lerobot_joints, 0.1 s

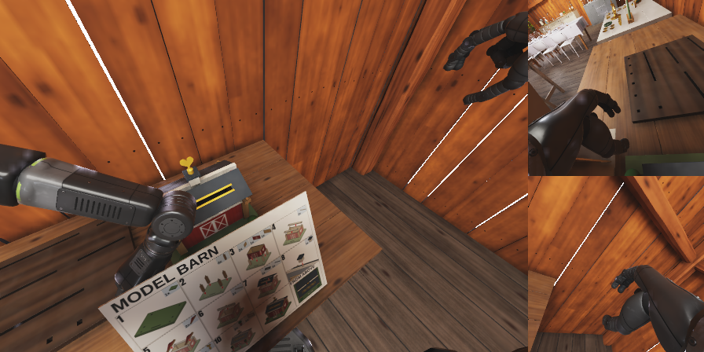R joints 151 92 -108 122 -95 64 -155, 407 -371 1291, 50 9 -86, 85 15 50, 51, tips 15 14 124, 24 80 125, 6 80 125, -10 40 66, -22 39 60. L joints 102 36 -128 129 98 -95 -128, 252 259 925, 16 20 -97, 75 -66 -1, 49, tips 15 -15 125, 24 -79 125, 7 -79 125, -10 -40 66, -22 -39 60. Torso joints 339. Base. Head -4 46. Camera 77 -8 1431, 68 -4 -73, -7 -100 0
{"right_j1.pos": 150.7, "right_j2.pos": 91.9, "right_j3.pos": -107.7, "right_j4.pos": 122.0, "right_j5.pos": -94.9, "right_j6.pos": 64.3, "right_j7.pos": -154.5, "right_grip.pos": 53, "right_thumb_x.pos": 14.9, "right_thumb_y.pos": 13.8, "right_thumb_z.pos": 124.4, "right_index_x.pos": 23.9, "right_index_y.pos": 80.0, "right_index_z.pos": 125.1, "right_middle_x.pos": 6.0, "right_middle_y.pos": 79.8, "right_middle_z.pos": 124.9, "right_ring_x.pos": -9.9, "right_ring_y.pos": 40.0, "right_ring_z.pos": 66.2, "right_little_x.pos": -21.6, "right_little_y.pos": 38.9, "right_little_z.pos": 60.0, "left_j1.pos": 102.1, "left_j2.pos": 36.4, "left_j3.pos": -127.6, "left_j4.pos": 129.2, "left_j5.pos": 97.6, "left_j6.pos": -94.9, "left_j7.pos": -127.8, "left_grip.pos": 51, "left_thumb_x.pos": 14.6, "left_thumb_y.pos": -14.7, "left_thumb_z.pos": 124.7, "left_index_x.pos": 23.7, "left_index_y.pos": -78.6, "left_index_z.pos": 125.4, "left_middle_x.pos": 6.6, "left_middle_y.pos": -78.7, "left_middle_z.pos": 125.1, "left_ring_x.pos": -9.8, "left_ring_y.pos": -40.1, "left_ring_z.pos": 65.8, "left_little_x.pos": -21.5, "left_little_y.pos": -39.1, "left_little_z.pos": 59.8, "t1.pos": 339.1, "forward.pos": 0.0, "left.pos": 0.0, "turn_left.pos": 0.0, "pan.pos": -3.8, "tilt.pos": 46.3}

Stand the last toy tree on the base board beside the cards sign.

{"right_j1.pos": 150.7, "right_j2.pos": 91.9, "right_j3.pos": -107.7, "right_j4.pos": 122.0, "right_j5.pos": -94.9, "right_j6.pos": 64.4, "right_j7.pos": -154.5, "right_grip.pos": 54, "right_thumb_x.pos": 14.7, "right_thumb_y.pos": 13.3, "right_thumb_z.pos": 124.6, "right_index_x.pos": 23.9, "right_index_y.pos": 79.8, "right_index_z.pos": 125.1, "right_middle_x.pos": 6.0, "right_middle_y.pos": 79.6, "right_middle_z.pos": 124.9, "right_ring_x.pos": -10.0, "right_ring_y.pos": 40.1, "right_ring_z.pos": 66.0, "right_little_x.pos": -21.4, "right_little_y.pos": 39.7, "right_little_z.pos": 59.5, "left_j1.pos": 106.1, "left_j2.pos": 45.1, "left_j3.pos": -130.6, "left_j4.pos": 134.7, "left_j5.pos": 94.0, "left_j6.pos": -97.1, "left_j7.pos": -130.9, "left_grip.pos": 51, "left_thumb_x.pos": 14.7, "left_thumb_y.pos": -15.3, "left_thumb_z.pos": 124.8, "left_index_x.pos": 23.8, "left_index_y.pos": -78.7, "left_index_z.pos": 125.4, "left_middle_x.pos": 6.2, "left_middle_y.pos": -79.5, "left_middle_z.pos": 124.9, "left_ring_x.pos": -9.9, "left_ring_y.pos": -40.1, "left_ring_z.pos": 65.7, "left_little_x.pos": -21.4, "left_little_y.pos": -39.1, "left_little_z.pos": 59.7, "t1.pos": 339.1, "forward.pos": 0.0, "left.pos": 0.0, "turn_left.pos": 0.0, "pan.pos": -3.8, "tilt.pos": 46.3}
